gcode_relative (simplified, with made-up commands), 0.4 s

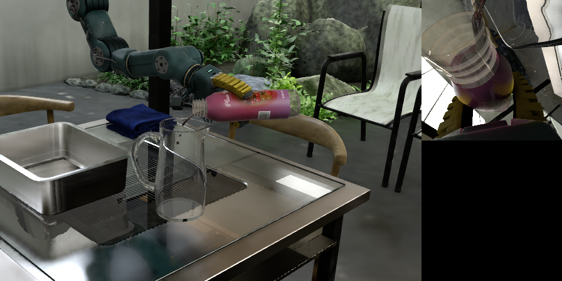R 608 -18 253, 96 7 -27, -28 25 -93, 61. Camera 1356 -920 605, -64 68 -34, 72 70 4

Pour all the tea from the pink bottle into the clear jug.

G91 G1 X1.8 Y-4.2 Z5.2 A4.5 B-1.1 C-1.3 S57.5
